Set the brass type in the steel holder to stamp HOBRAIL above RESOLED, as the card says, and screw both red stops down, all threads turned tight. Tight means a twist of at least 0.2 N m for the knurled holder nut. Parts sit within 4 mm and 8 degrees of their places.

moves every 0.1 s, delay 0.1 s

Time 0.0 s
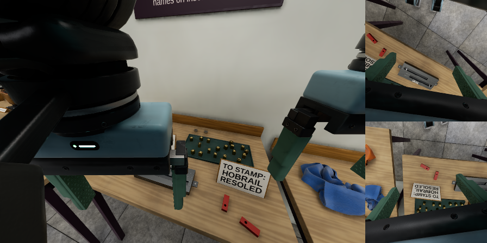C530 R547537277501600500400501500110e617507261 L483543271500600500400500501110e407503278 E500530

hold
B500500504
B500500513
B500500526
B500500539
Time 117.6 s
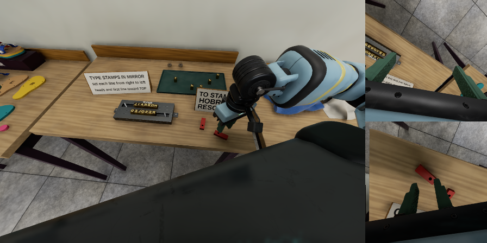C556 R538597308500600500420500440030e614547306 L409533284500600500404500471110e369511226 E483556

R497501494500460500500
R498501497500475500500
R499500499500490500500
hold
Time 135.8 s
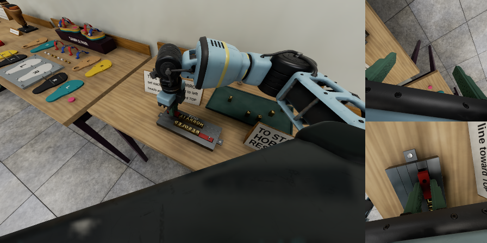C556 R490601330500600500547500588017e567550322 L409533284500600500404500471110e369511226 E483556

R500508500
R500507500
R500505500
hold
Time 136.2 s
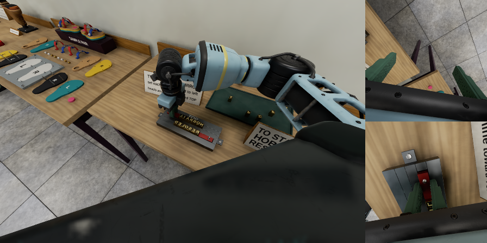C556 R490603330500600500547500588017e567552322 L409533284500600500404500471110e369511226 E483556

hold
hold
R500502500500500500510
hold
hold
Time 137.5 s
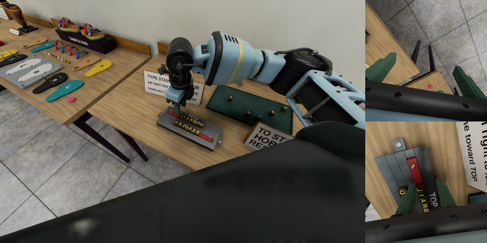C556 R503596332500600501547499588037e579548321 L409533284500600500404500471110e369511226 E483556

R558496503e554493485
R558496502
R557496503
R553496508
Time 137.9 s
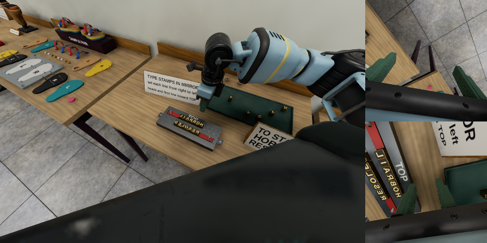C556 R529595333500600500547500588037e603546313 L409533284500600500404500471110e369511226 E483556

R548497513
R542498521
R535500529
R528502537
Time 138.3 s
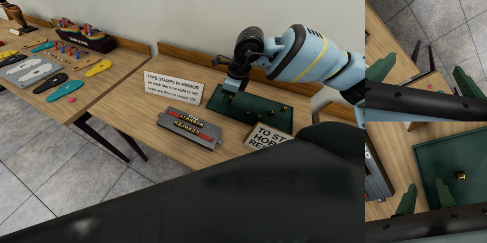C556 R547594342500600500547500588037e614545306 L409533284500600500404500471110e369511226 E483556

R521503544e495497504
R515504551
R510504556
R507505556
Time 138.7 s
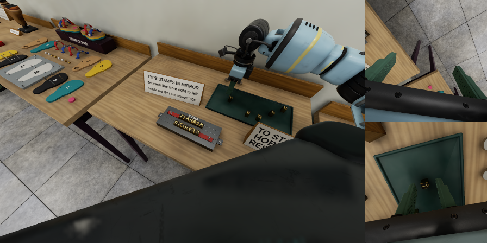C556 R554595363499600499547501588037e609545310 L409533284500600500404500471110e369511226 E483556

R507505555
R508504551
R509503544
R508503537501500499500
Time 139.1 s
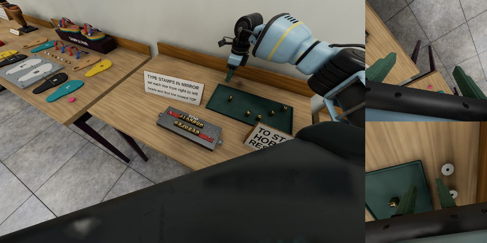C556 R558597385499600499547501588037e594545317 L409533284500600500404500471110e369511226 E483556

R506502526
R502501514
hold
R500500501
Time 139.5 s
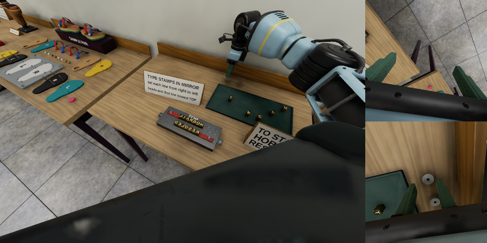C556 R560598393500600500547500588037e585545320 L409533284500600500404500471110e369511226 E483556

hold
hold
R502504500
R505509499
R504516499
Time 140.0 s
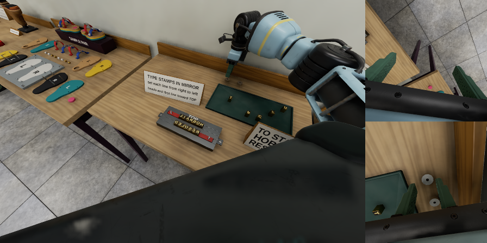C556 R561599393500600500547500588037e586546320 L409533284500600500404500471110e369511226 E483556

R501520500
R500520500
R500516500
R500508500
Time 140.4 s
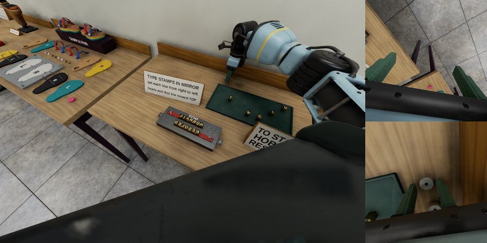C556 R562607392500600500547500588037e586549320 L409533284500600500404500471110e369511226 E483556

R500503500500500500463
hold
hold
hold
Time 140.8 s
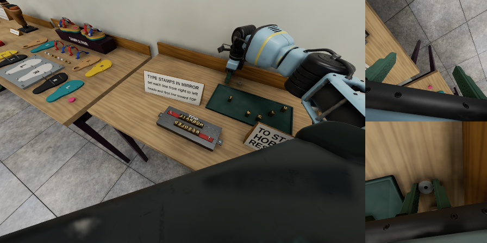C556 R562608393500600500547500588026e586550320 L409533284500600500404500471110e369511226 E483556

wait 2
R499499500
R500494500
R500486500
R500477500
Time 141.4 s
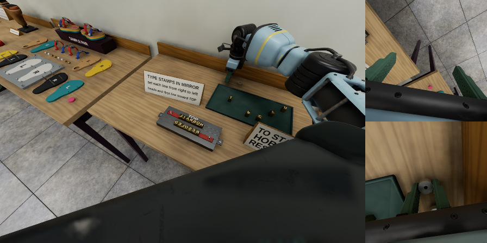C556 R561605392500600500547500588026e586548320 L409533284500600500404500471110e369511226 E483556

R500472499
R497477492500497500500
R494486483500492500500
R491493471500487500500
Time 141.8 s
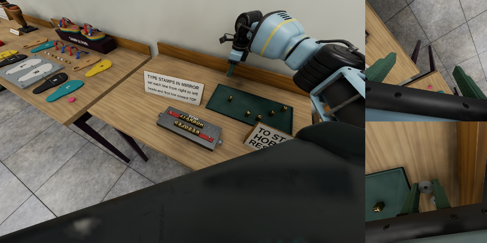C556 R560596389500600500542500591026e591545318 L409533284500600500404500471110e369511226 E483556

R488495460500484500500
R488496451499482500500
R488495445499480501500e534496482
R488496443499479501500e530496482
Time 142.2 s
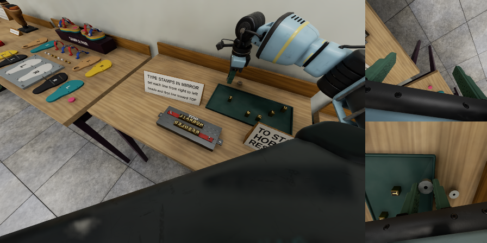C556 R555594369500600501516499599026e606544311 L409533284500600500404500471110e369511226 E483556

R488495443499478500500
R485496446499478500500
R480498452499479500500
R474499459499479500500
